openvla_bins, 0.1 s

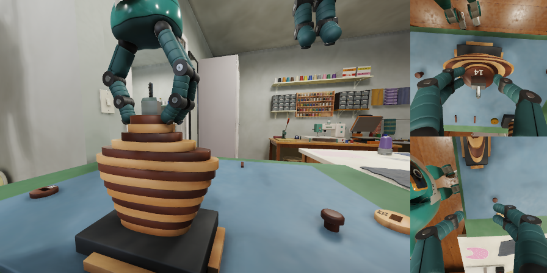R 119 -115 121, 1 100 10, 26 -10 96, 52, tips 0 -35 145, 12 34 146, -12 34 146. L -72 -33 180, 1 100 9, -97 -2 26, 51, tips 0 35 146, 12 -32 147, -12 -34 147. Base. Head 0 5. Camera 1034, 0 -100 -9

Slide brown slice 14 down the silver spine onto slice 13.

128 128 128 128 128 128 105 128 128 128 128 128 128 128 128 128 128 128 128 128 128 128 112 128 130 128 128 127 128 128 127 128 128 128 128 128 128
